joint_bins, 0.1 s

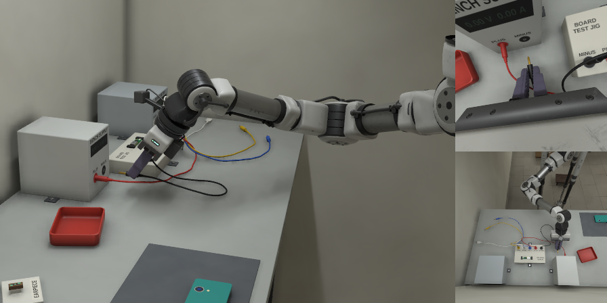R joints 46 66 -77 104 -133 81 39, 861 53 50, 55 9 -83, 18 -98 1, 9. Torso joints 649. Camera 303 1064 524, 31 -89 -34, -93 -35 6

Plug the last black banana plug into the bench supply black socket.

125 129 129 123 129 127 127 0 128
